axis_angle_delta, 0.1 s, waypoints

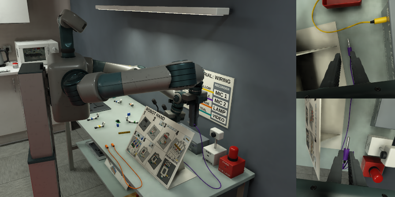R 626 -246 1068, 1 -3 -100, 98 20 0, 13. L 587 -21 893, -22 15 -96, 96 20 -19, 24. Base. Camera -11 -1287 1638, 33 88 -34, 94 -34 1

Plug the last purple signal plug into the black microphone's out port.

right position: -0.1 0.0 0.0; rotation: -0.46 0.89 -0.06 0.3; gripper: 0.0
left position: 0.0 0.0 -1.5; rotation: 0.84 0.29 -0.46 0.3
base: 0.0 0.0 0.0
